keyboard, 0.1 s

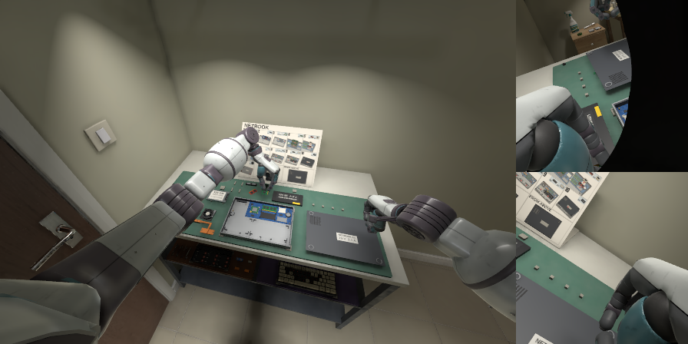R 394 578 388, 2 100 6, 22 -6 97, 0, tips 24 46 133, 27 71 135, 9 54 93. L 43 647 636, -8 96 -26, -97 -2 22, 0, tips 21 -44 154, 25 -69 155, 9 -55 84. Base. Head 13 41. Camera 722, 0 65 76, 100 0 0

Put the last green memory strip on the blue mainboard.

L> r3 s8 e5 thumb 0 -2 0 index -1 1 0
